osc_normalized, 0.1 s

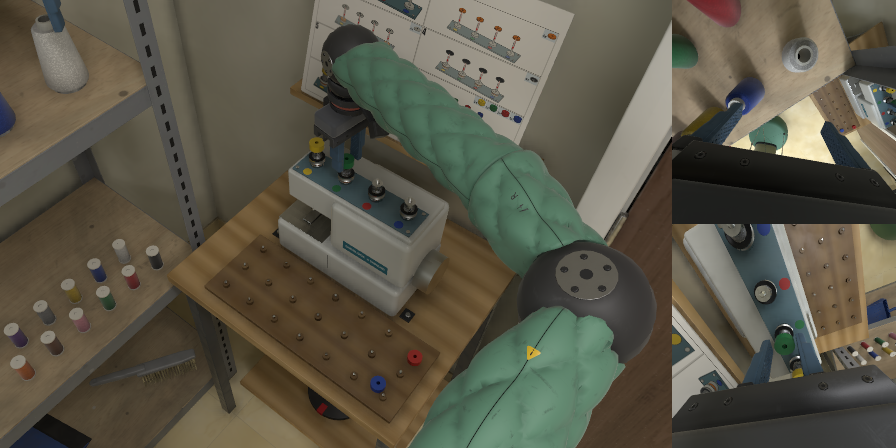R 919 -458 973, 0 0 -100, -63 77 0, 33. L 902 -9 1260, 0 0 -100, 0 -100 0, 110. Camera 178 -373 1715, 63 -6 -78, -7 -100 2

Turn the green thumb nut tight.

[-0.001, 0.002, 0.001, 0.001, 0.000, 0.305, 0.39, -0.003, 0.002, 0.002, 0.000, 0.000, 0.000, -1.00]
